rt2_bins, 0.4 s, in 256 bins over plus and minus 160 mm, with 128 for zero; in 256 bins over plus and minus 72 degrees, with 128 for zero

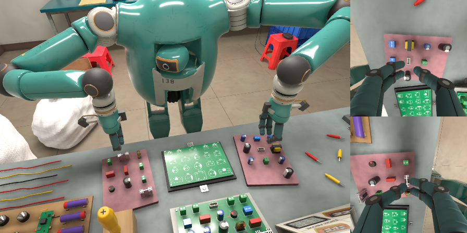R 347 -246 92, -1 -1 -100, -100 -9 1, 4, tips 0 -11 143, 12 9 144, -12 9 145. L 416 232 93, 0 0 -100, 98 -18 0, 18, tips 0 19 145, 12 -16 146, -12 -16 146. Base. Camera 808 -127 594, -73 11 -67, 19 98 -4

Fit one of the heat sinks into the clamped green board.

0 128 128 128 128 128 128 224 128 124 130 128 132 129 128 132 129 126 125 122 128 128 127 221 128 128 128 128 126 128 128 126 128 128 128 128
